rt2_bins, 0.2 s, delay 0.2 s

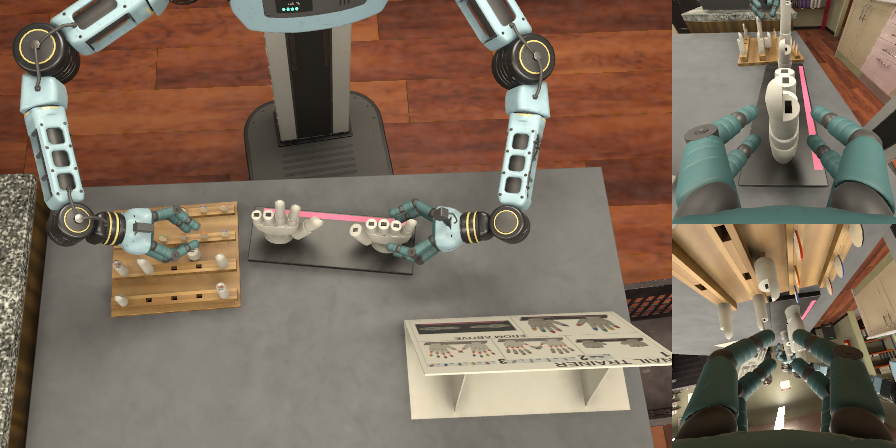R 477 -306 135, 1 80 -60, -97 16 19, 17, tips 18 -17 131, 19 17 131, -19 17 131, -19 -16 131. L 518 95 86, -22 -89 -41, -97 24 0, 54, tips 19 35 131, 19 -35 131, -19 -35 131, -19 35 131. Base. Camera 994 -103 1445, -35 6 -93, 16 99 0

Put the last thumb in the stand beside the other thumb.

0 128 128 118 128 128 128 215 128 128 128 128 128 128 128 128 128 128 128 128 128 128 128 128 128 128 130 128 128 128 128 128 128 128 128 128 128 128 128 128 128 128
